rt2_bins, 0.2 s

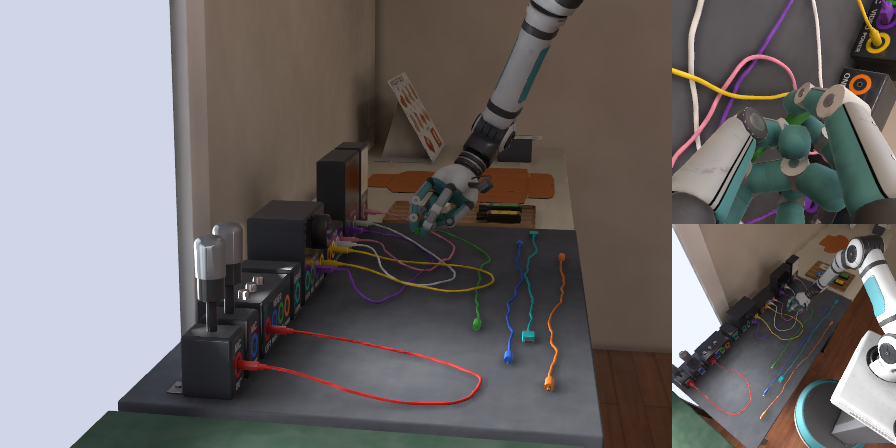R 612 -242 69, 48 48 -73, 86 -42 29, 17, tips 0 14 124, 15 -7 146, 11 14 146, 15 -11 103, 22 8 80. Base. Camera 407 1730 519, 18 -96 -21, -98 -19 0

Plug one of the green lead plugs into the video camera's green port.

0 127 160 128 122 122 117 214 128 128 128 128 128 128 128 128 128 128 128 128 128 128 128 128 128 128
